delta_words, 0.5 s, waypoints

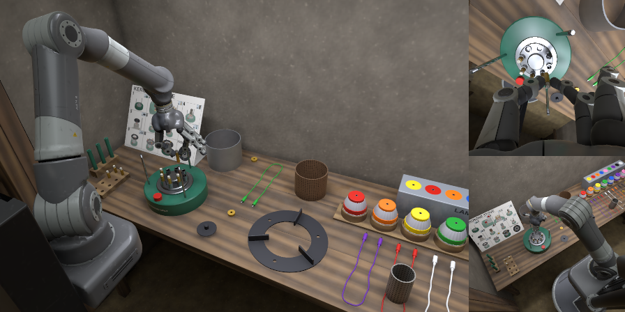R -277 752 1101, 4 100 0, 99 -4 13, 7, tips 0 -15 175, 30 106 172, 0 15 177, -30 100 174. Base. Camera 1764, -5 58 81, 100 8 0

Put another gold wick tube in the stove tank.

R right 14 down 56 near 4 cw 1 tipright 1 close 7t500506498i500501499m500489496r500500500
